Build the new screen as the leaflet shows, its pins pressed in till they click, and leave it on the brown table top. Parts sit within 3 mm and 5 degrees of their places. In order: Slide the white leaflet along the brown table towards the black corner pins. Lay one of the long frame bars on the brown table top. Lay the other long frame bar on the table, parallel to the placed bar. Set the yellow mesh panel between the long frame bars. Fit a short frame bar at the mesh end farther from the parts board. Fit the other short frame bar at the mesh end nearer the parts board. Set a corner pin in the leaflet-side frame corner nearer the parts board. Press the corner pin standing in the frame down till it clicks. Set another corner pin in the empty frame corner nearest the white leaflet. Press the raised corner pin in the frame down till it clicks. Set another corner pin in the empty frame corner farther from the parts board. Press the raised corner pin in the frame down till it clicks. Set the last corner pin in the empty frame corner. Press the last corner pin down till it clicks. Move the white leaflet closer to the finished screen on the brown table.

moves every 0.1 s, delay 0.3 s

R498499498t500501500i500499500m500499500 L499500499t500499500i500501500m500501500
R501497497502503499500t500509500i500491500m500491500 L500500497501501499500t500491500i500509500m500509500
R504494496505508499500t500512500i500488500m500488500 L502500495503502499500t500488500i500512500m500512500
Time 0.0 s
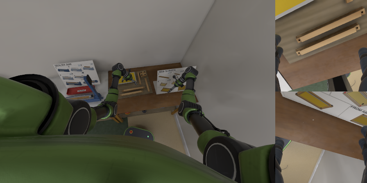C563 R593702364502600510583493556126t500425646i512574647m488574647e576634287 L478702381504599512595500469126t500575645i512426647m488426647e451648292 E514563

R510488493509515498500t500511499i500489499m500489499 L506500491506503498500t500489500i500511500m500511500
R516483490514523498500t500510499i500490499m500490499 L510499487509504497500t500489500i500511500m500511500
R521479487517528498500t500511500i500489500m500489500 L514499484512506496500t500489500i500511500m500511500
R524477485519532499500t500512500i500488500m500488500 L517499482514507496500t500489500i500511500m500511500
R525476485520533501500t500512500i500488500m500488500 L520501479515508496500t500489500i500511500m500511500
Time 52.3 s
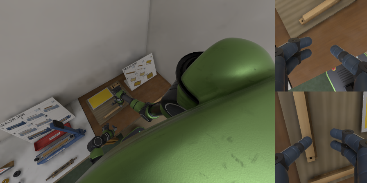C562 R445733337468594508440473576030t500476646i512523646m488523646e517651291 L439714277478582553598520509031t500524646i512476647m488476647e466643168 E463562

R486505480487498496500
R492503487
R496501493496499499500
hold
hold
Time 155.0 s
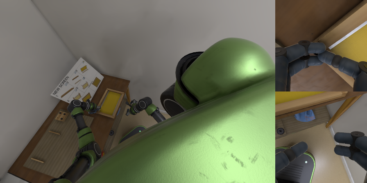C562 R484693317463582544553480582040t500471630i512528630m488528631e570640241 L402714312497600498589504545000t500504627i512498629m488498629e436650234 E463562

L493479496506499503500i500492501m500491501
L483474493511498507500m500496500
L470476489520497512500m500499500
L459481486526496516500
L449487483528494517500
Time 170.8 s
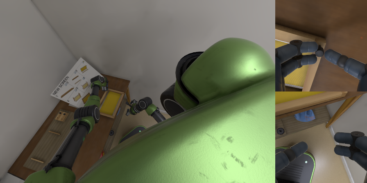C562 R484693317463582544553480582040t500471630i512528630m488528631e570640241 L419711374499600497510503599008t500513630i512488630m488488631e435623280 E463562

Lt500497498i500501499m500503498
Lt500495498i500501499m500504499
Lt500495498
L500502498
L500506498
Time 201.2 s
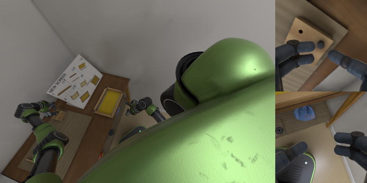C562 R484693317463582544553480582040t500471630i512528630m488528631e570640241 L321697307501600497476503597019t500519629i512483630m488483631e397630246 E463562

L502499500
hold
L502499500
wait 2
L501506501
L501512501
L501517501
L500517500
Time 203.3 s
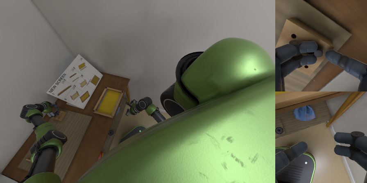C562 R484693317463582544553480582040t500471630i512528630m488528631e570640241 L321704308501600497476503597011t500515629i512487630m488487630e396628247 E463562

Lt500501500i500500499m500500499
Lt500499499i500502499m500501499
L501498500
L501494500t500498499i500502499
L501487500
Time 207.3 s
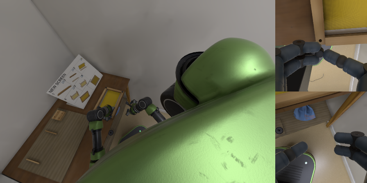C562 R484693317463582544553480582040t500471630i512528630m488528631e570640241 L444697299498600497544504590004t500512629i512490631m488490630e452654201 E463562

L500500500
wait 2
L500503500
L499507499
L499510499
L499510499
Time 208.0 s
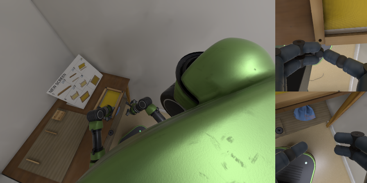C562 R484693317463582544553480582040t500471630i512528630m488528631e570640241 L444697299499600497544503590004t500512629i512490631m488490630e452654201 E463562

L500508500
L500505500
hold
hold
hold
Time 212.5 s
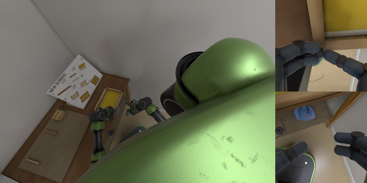C562 R484693317463582544553480582040t500471630i512528630m488528631e570640241 L445703299499600497544503590004t500512629i512490630m488490630e452653200 E463562

Lt500499500
Lt500501500i500499500m500499500
Lt500502500i500498500m500498500
Lt500504500i500496500m500496500
hold
Lm500497500
L500500500
L500499500i500499500
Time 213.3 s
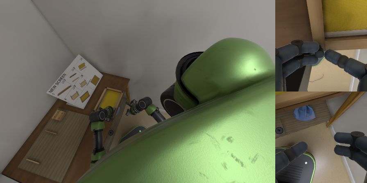C562 R484693317463582544553480582040t500471630i512528630m488528631e570640241 L445703299499600497544503590010t500515629i512488630m488488630e452653200 E463562

L500496500
L500492500
hold
L500495500
hold
L500499499
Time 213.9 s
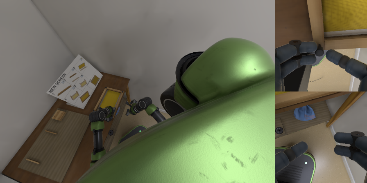C562 R484693317463582544553480582040t500471630i512528630m488528631e570640241 L445702299499600497544503590013t500516629i512486630m488486630e452653200 E463562

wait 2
Lt500495500i500505500m500505500
hold
Lt500495500i500505500m500505500
Lt500495500i500505500m500505500
Lt500495500i500505500m500505500
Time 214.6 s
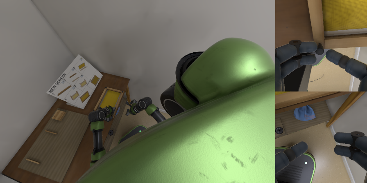C562 R484693317463582544553480582040t500471630i512528630m488528631e570640241 L445701299499600497544503590011t500515629i512486630m488487630e452653200 E463562

Lt500495500i500505500m500505500
L500500500t500497498i500502499m500502499
L500501500t500493496i500505497m500506497
L500503500t500489493i500508495m500509495
L500505499t500490493i500508495
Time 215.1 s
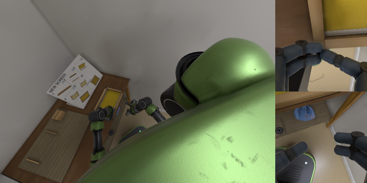C562 R484693317463582544553480582040t500471630i512528630m488528631e570640241 L445701299499600497544503590000t500507629i512494631m488494631e452653200 E463562

L500507499t500493495i500507497m500506496
L500510499t500493496m500506497
L501512499t500496498i500504499m500504498
L501513498t500498499i500502500m500502499
L500514497t500500501i500500501m500501500
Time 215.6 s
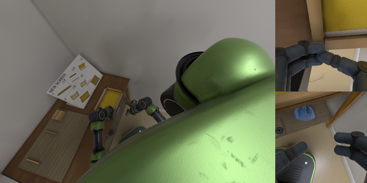C562 R484693317463582544553480582040t500471630i512528630m488528631e570640241 L445702299499600497544503590000t500502627i512497628m488498629e452653200 E463562

L500515497
L499514497
L499512497499501500500
L499506497
L499499497
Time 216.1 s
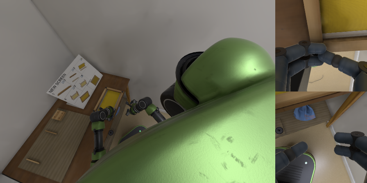C562 R483693317463582544554480582040t500471630i512528630m488528631e569641242 L445705300498600498544503590000t500504628i512498627m488498628e452653200 E463562

L499496498
hold
Lm500501500
L500499499
hold
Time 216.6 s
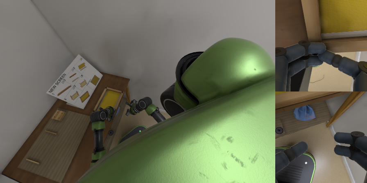C562 R484693317463582544553480582040t500471630i512528630m488528631e569640241 L445705299498600497545504589000t500504628i512497629m488497630e452653200 E463562

hold
hold
Lt500498499i500502499m500502499
Lm500501499
Lt500500501i500500501m500500499
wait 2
Lm500501500
hold
Lm500501500
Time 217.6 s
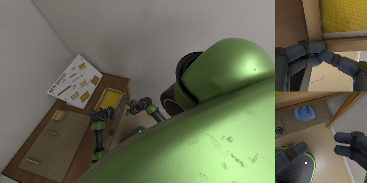C562 R484693317463582544553480582040t500471630i512528630m488528631e570640241 L445705299498600497545504589000t500504629i512496631m488496630e452653200 E463562

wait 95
L500498500
L500496500
L500492500
L500487499
L498479499503502501500
L495473499508505503500
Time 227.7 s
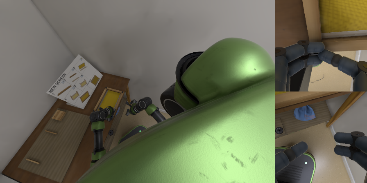C562 R484693317463582544553480582040t500471630i512528630m488528631e570640241 L445704299498600497545504589000t500504630i512496631m488496631e452653200 E463562

L490476499514511506500
L486482499520516509500
L484489498523520512500
L483492498525521514500
L483495498524520516500
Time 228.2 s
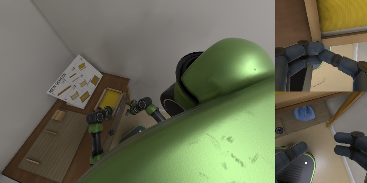C562 R484693317463582544553480582040t500471630i512528630m488528631e570640241 L443695299494600507552497586000t500504630i512496631m488496631e453653197 E463562

L483496498522518516500
L486498499518514515500
L490499500514510512500
L494500500508506507500
L497500500504503504500
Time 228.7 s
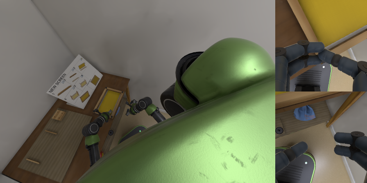C562 R484693317463582544553480582040t500471630i512528630m488528631e570641242 L435692299482588543576485564000t500504630i512496631m488496631e459649184 E463562

hold
hold
hold
hold
hold
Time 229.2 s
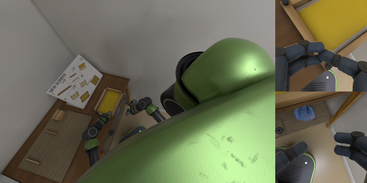C562 R484693317463582544553480582040t500471630i512528630m488528631e570641241 L433692300478582553581486556000t500504630i512496631m488496631e463648180 E463562

hold
R500498500 L500497500
R500493500e500493500 L500492500e501493501
R500485500e500485500 L500485500e501485501
R500477500e500477500 L500478500e501477500
R500471500e500474500 L500471500e501474500
R500468500e500473500 L500468500e501473500
R500469500e500473500 L500469500e501473500
R500470500e500473500 L500471500e501473500
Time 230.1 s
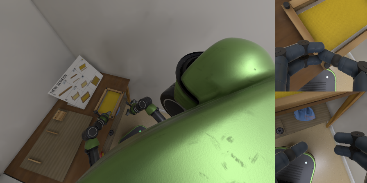C562 R484693317463582544553480582040t500471630i512528630m488528631e570640241 L433692300478582553581486556000t500504630i512496631m488496631e463648180 E463562

R500472500e500473500 L500472500e501473500
R500473500e500473500 L500473500e501473500
R500474500e500473500 L500474499e501473500
R500474500e500473500 L500474499e501473500
R500474499e500473500 L500474499e501473500
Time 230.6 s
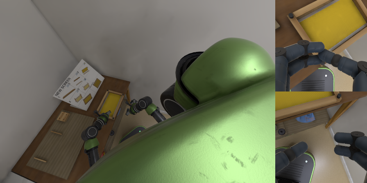C562 R484691317463582544554480582040t500471630i512528630m488528631e570641241 L433690300478582553581486556000t500504630i512496631m488496631e463648180 E463562

R500474499e500473500 L500473500e500473500
R501473499e500473500 L500473500e500473500
R501476500e500473500 L500476500e500473500
R500481500e500475500 L500482500e500475500
L500490500
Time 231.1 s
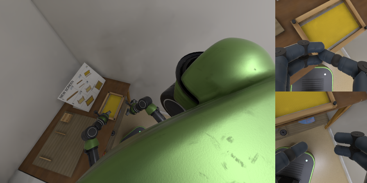C562 R484691317463582544553480582040t500471630i512528630m488528631e570641242 L433690300478582553581486556000t500504630i512496631m488496631e463648180 E463562

hold
hold
hold
hold
hold
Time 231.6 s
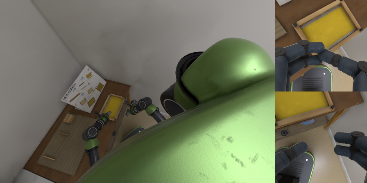C562 R484693317463582544553480582040t500471630i512528630m488528631e570641242 L433692300478582553581486556000t500504630i512496631m488496631e463648180 E463562

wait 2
B500500504
B500499513
B501498526
B502497539
B502496551
B502495561
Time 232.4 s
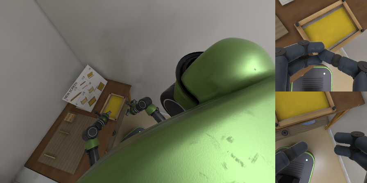C562 R484693317463582544553480582040t500471630i512528630m488528631e570641242 L433692300477582553581486556000t500504630i512496631m488496631e463648180 E463562

B503495569
B503494575
B503494578
B503494578
B503495576
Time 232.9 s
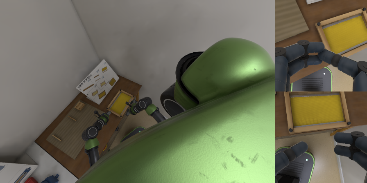C562 R483693317463582544553480582040t500471630i512528630m488528631e570641240 L433692300477582553581486556000t500504630i512496631m488496631e461648181 E463562

B503495571
B502495564
B502495556
B502496545
B501498532
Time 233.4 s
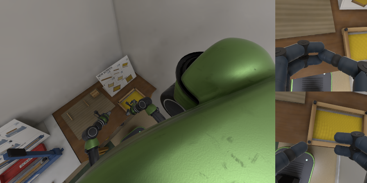C562 R484693317463582544553480582040t500471630i512528630m488528631e570641240 L433692300478582553581486556000t500504630i512496631m488496631e461648181 E463562

B500499519
B500499509
R500499499 B500499510
B500499521
B500497536
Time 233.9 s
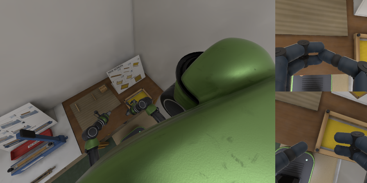C562 R484693317463582544553480582040t500471630i512528630m488528631e570641241 L433692300478582553581486556000t500504630i512496631m488496631e463648180 E463562

B499496548
B499495558
B499495567
B499494573
B499494577
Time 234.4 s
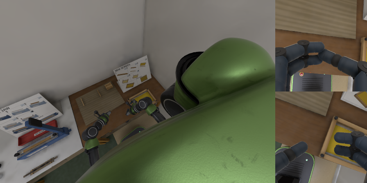C562 R484693317463582544553480582040t500471630i512528630m488528631e570640240 L433692300478582553581486556000t500504630i512496631m488496631e462648181 E463562

B499493578
B499494577
B499494573
B499495567
B499495559
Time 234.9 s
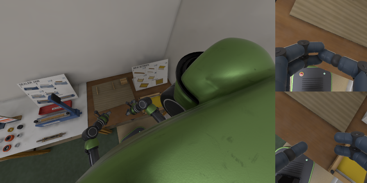C562 R484693317463582544553480582040t500471630i512528630m488528631e570641240 L433692300478582553581486556000t500504630i512496631m488496631e461648181 E463562

B499496548
B499497536
B500498523
B500499511
hold
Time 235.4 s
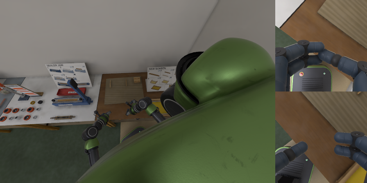C562 R484693317463582544554480582040t500471630i512528630m488528631e570641241 L433692300478582553581486556000t500504630i512496631m488496631e463648180 E463562

hold
hold
hold
hold
hold
Rt500496504i500504504m500504504
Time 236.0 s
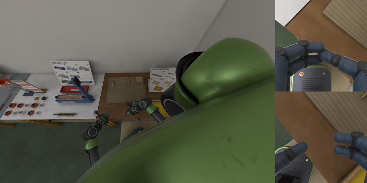C562 R484693317463582544553480582040t500471630i512528630m488528631e570641242 L433692300478582553581486556000t500504630i512496631m488496631e463648180 E463562

Rt500483513i500517513m500517513
Rt500467516i500533516m500533516
Rt500463511i500534511m500534511
Rt500476504i500527503m500527503
Ri500514500
Rt500494499i500507500m500507499
Ri500502500
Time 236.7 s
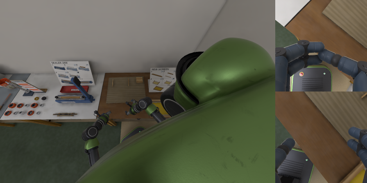C562 R484693317463582544553480582103t500439646i512559647m488559647e570641241 L433692300478582553581486556000t500504630i512496631m488496631e463648180 E463562

Rm500501500
hold
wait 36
R499496507498505499500t500509500i500492500m500491500
R498491516496510497500t500512500i500488500m500488500
R497484529493518494500t500511499i500489499m500489499
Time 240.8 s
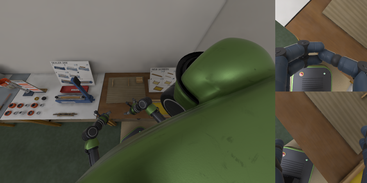C562 R484693317463582544553480582126t500425646i512574647m488574647e570641241 L433692300478582553581486556000t500504630i512496631m488496631e463648180 E463562

R497480539492524492500t500510499i500490499m500490499
R497476547492530491500t500511500i500489500m500489500
R499475552493533491500t500512500i500488500m500488500
R502473556495534491500t500512500i500488500m500488500
R506473558498533492500t500511500i500488500m500488500
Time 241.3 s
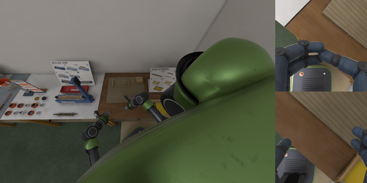C562 R483688327478587544569482571100t500440645i512558646m488558647e564645248 L433692300477582553581486556000t500504630i512496631m488496631e463648180 E463562

R512474559500531493500t500512500i500488500m500488500
R518476559502527495500t500512500i500488500m500488500
R526479557503522497500t500512500i500488500m500488500
R533482555505517500500t500502500i500498500m500498500
R542486550505510503500t500506499i500495499m500495499
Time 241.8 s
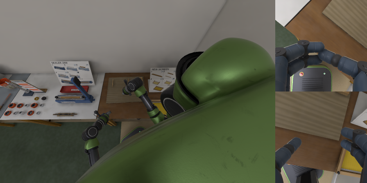C562 R487676354511590542592475529060t500461646i512538647m488538647e544654271 L433692300478582553581486556000t500504630i512496631m488496631e463648180 E463562

R548489546505504505500t500501500i500499500m500499500
R553492542504500507500t500505500i500496500m500496500
R555494540504499508500t500502500
R556496539503500508500t500503500
R556497540502503509500t500501500i500500501m500500501
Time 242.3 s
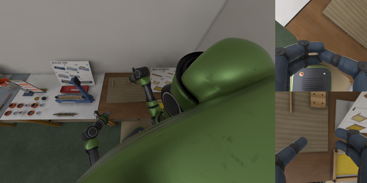C562 R502671374514589544596477514046t500468645i512531646m488531646e539654278 L433692299478582553581486556000t500504630i512496631m488496631e463648180 E463562

R556497540500507508500i500499500m500499500
R556497540498511508500i500499500
R555498540496516508500m500499500
R555499540494521507500
R553499538492527507500
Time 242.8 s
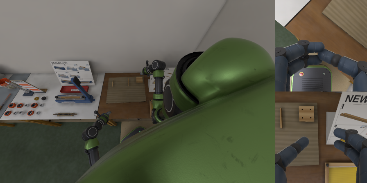C562 R527669393504589545599491508041t500470645i512529647m488529647e539653290 L433692299478582553581486556000t500504630i512496631m488496631e463648180 E463562

R552500535489531508500
R549500531486534508500
R546501527484534508500
R542501523483534507500
R539502520483534506500
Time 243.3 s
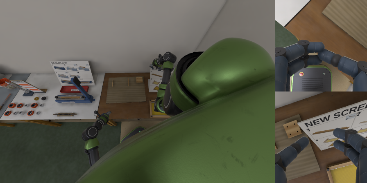C562 R548670408507594533597501475041t500470645i512529647m488529647e543650305 L433692299478582553581486556000t500504630i512496631m488496631e463648180 E463562

R537502517482535504500
R536503515482534502500
R535502513481534500500
R533503512481533498500
R532503512480533496500
